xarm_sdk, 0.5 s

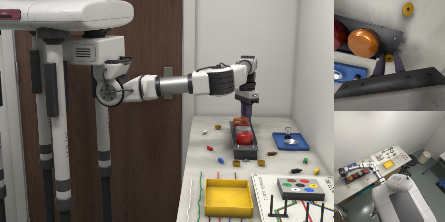R 631 412 913, 1 0 -100, -66 76 -1, 23. Base. Camera 906 -1405 1389, -31 92 -24, 95 32 0
arm.set_servo_cartesian([630.6, 412.0, 912.6, -179.5, 0.3, -139.1])
arm.set_gripper_position(180)
base.move(0.0, 0.0, 0.0)

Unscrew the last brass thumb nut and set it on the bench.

arm.set_servo_cartesian([631.4, 413.3, 911.4, -179.1, -0.2, -118.3])
arm.set_gripper_position(296)
